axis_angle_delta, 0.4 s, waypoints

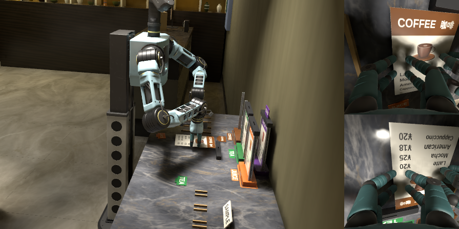R 298 -83 29, -1 22 -98, -6 97 22, 17, tips 19 -18 132, 19 15 131, -19 15 131, -19 -18 132. L 291 34 29, 2 -22 -98, 6 -97 22, 17, tips 19 15 131, 19 -18 132, -19 -18 132, -19 15 131. Base. Camera 332 -1782 782, -9 94 -34, 99 11 5

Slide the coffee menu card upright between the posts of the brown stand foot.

right position: 0.0 0.3 0.6; rotation: 0.82 0.50 0.29 0.3; gripper: 0.2; thumb: -0.1 0.9 -0.2; index: 0.0 0.1 0.0; middle: 0.0 0.0 0.0; ring: 0.0 0.9 -0.2
left position: 0.1 -0.3 0.6; rotation: -0.51 -0.33 -0.80 0.4; gripper: 0.2; thumb: 0.0 0.1 0.0; index: 0.0 1.0 -0.2; middle: 0.0 1.0 -0.3; ring: 0.0 0.0 0.0
base: 0.0 0.0 0.0
